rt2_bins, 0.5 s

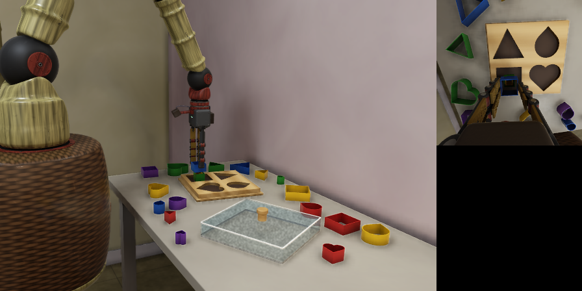R 561 140 85, 0 0 -100, -20 -98 0, 42. Base. Camera -90 -1054 446, 51 83 -22, 86 -52 2

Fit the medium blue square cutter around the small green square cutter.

0 129 127 122 128 128 128 180 128 128 128
